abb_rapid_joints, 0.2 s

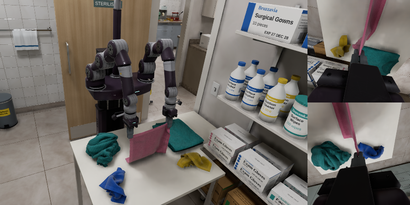R joints -11 47 -8 121 -7 14 -71, 453 -123 1047, 12 -1 -99, 99 -1 12, 2. L joints -7 27 29 99 -3 18 -81, 458 147 1050, 13 0 -99, -99 1 -13, 7. Torso joints 877. Base. Camera 1309 -578 1815, -72 50 -48, 52 85 10
T_ROB_R: MoveAbsJ [-10.6,46.8,-8.3,120.9,-7.5,13.7,-71.4], vmax, fine, tool0;
T_ROB_R: g_MoveTo 2.4;
T_ROB_L: MoveAbsJ [-6.6,26.7,29.1,99.0,-3.3,18.0,-80.7], vmax, fine, tool0;
T_ROB_L: g_MoveTo 6.7;
Set_torso [876.9];
Set_base [0.0,0.0,0.0];

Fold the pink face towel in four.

T_ROB_R: MoveAbsJ [-9.9,52.3,-8.4,114.5,-7.0,14.5,-72.6], vmax, fine, tool0;
T_ROB_R: g_MoveTo 0.0;
T_ROB_L: MoveAbsJ [-6.1,33.0,28.1,92.7,-3.2,18.4,-81.3], vmax, fine, tool0;
T_ROB_L: g_MoveTo 4.5;
